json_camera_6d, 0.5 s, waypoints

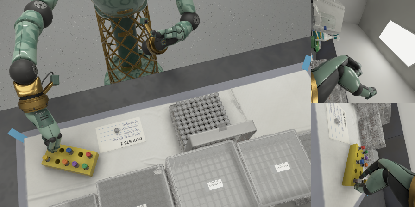R -270 108 686, -28 69 67, 66 64 -39, 7, tips 13 25 104, 13 52 105, 5 38 54. L 27 -190 704, -26 9 -96, -96 4 27, 13, tips 13 -7 104, 17 -32 57, 5 -34 54. Camera 705, -2 -44 -90
{"right": {"position": [-0.270, 0.108, 0.686], "rotation": [0.700, -0.333, 0.632, 0.658, 0.644, -0.389], "gripper": 0.007, "thumb": [0.013, 0.025, 0.104], "index": [0.013, 0.052, 0.105], "middle": [0.005, 0.038, 0.054]}, "left": {"position": [0.027, -0.190, 0.704], "rotation": [-0.061, -0.995, -0.073, -0.962, 0.040, 0.269], "gripper": 0.013, "thumb": [0.013, -0.007, 0.104], "index": [0.017, -0.032, 0.057], "middle": [0.005, -0.034, 0.054]}}

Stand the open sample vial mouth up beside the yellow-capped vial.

{"right": {"position": [-0.266, 0.097, 0.677], "rotation": [0.700, -0.333, 0.632, 0.658, 0.644, -0.390], "gripper": 0.013, "thumb": [0.013, 0.021, 0.104], "index": [0.013, 0.057, 0.105], "middle": [0.005, 0.037, 0.060]}, "left": {"position": [0.026, -0.190, 0.704], "rotation": [-0.061, -0.995, -0.073, -0.962, 0.039, 0.269], "gripper": 0.014, "thumb": [0.013, -0.006, 0.105], "index": [0.017, -0.032, 0.058], "middle": [0.005, -0.034, 0.054]}}
